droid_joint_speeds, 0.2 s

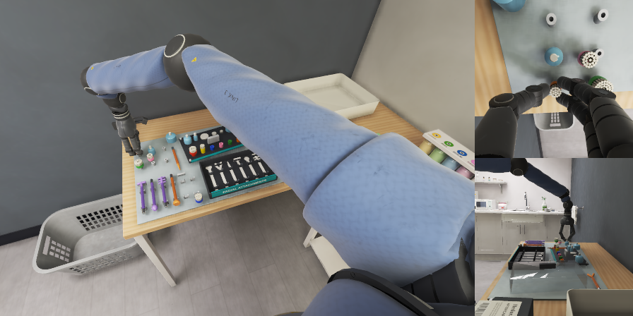R joints 91 -8 -125 42 -66 26 -24, 975 105 51, 0 0 -100, -98 18 0, 9, tips 0 -17 177, 15 14 179, -15 15 179. Torso joints 710. Camera 133 -32 765, 63 -26 -73, -38 -93 0

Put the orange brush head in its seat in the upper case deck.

[0.01, 0.00, 0.00, 0.00, -0.01, 0.01, -0.01, 1.00, 0.000, 0.011, -0.004, 0.000, -0.009, -0.002, 0.000, -0.004, -0.005, -0.003]
